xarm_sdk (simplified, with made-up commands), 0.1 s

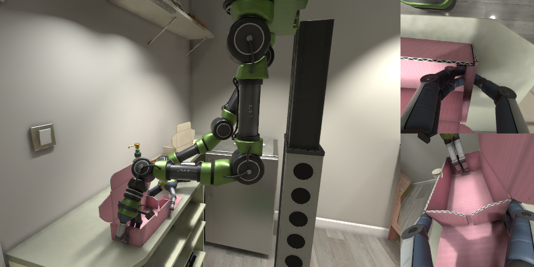R 431 169 34, 1 89 -45, 100 -5 -7, 126, tips 0 -71 146, 12 71 147, -12 72 147. L 432 369 23, 15 0 -99, 4 100 0, 3, tips 0 11 142, 12 -9 143, -12 -9 144. Base. Camera -12 924 540, 31 -92 -23, -95 -31 0
right.set_servo_cartesian([430.8, 168.8, 34.0, -170.5, -62.9, 78.9])
right.set_gripper_position(847)
right.move_thumb(0.0, -71.2, 146.5)
right.move_index(11.5, 71.1, 147.1)
right.move_middle(-11.5, 72.1, 147.1)
left.set_servo_cartesian([432.2, 369.2, 23.5, 179.8, 8.6, 177.9])
left.set_gripper_position(19)
left.move_thumb(0.0, 10.6, 141.9)
left.move_index(11.5, -9.3, 143.1)
left.move_middle(-11.5, -9.3, 143.6)
base.move(0.0, 0.0, 0.0)

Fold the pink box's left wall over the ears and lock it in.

right.set_servo_cartesian([431.4, 167.8, 33.7, -170.2, -62.8, 78.6])
right.set_gripper_position(832)
right.move_thumb(0.0, -70.1, 147.1)
right.move_index(11.5, 70.0, 147.7)
right.move_middle(-11.5, 71.6, 147.5)
left.set_servo_cartesian([430.8, 367.2, 10.3, 179.9, 8.0, 177.9])
left.set_gripper_position(0)
left.move_thumb(0.0, -10.3, 131.2)
left.move_index(11.5, 6.2, 136.8)
left.move_middle(-11.5, 5.7, 138.0)
